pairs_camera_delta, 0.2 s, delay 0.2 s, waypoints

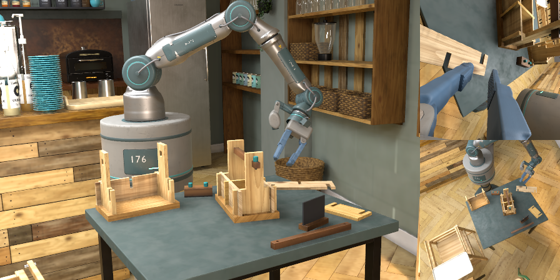R 233 58 1674, -48 82 -30, -87 -49 4, 34. Base. Camera 481, -3 -98 -19

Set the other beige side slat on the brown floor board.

position x=+5 y=-5 z=-6 rotation rx=-2.2 ry=-11.0 rz=+4.3
